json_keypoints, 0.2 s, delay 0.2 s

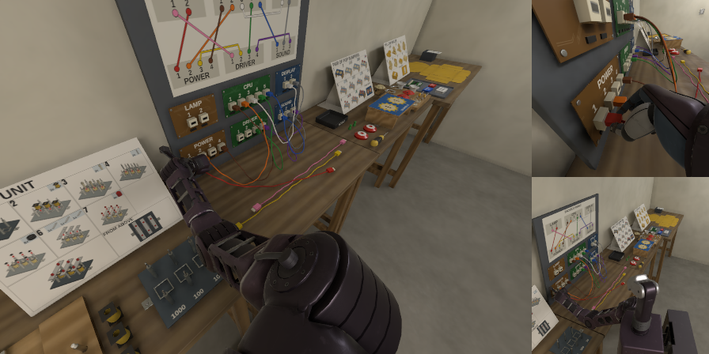R 602 -501 967, 66 -29 -69, -40 -92 1, 5, tips 12 28 104, 13 54 105, 6 38 53, -9 36 47, -18 35 42. Base. Head -63 43. Camera 84 -74 1479, 34 -65 -68, -89 -46 0
{"arm": {"points": [523.2, -466.6, 1050.7, 607.2, -489.9, 967.3, 597.4, -512.7, 967.5], "thumb": [12.0, 28.4, 103.7], "index": [12.7, 54.0, 104.9], "middle": [5.6, 37.7, 52.6], "ring": [-8.5, 36.3, 47.0], "little": [-18.3, 35.2, 42.5]}, "base": [0.0, 0.0, 0.000], "head": [-1.092, 0.752]}

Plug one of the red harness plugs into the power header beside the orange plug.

{"arm": {"points": [534.7, -469.3, 1056.0, 612.5, -494.1, 967.5, 604.4, -512.3, 967.7], "thumb": [21.3, 63.3, 83.8], "index": [20.8, 17.4, 82.9], "middle": [5.6, 37.8, 52.7], "ring": [-9.0, 35.8, 46.6], "little": [-18.0, 35.2, 42.4]}, "base": [0.0, -0.1, 0.000]}
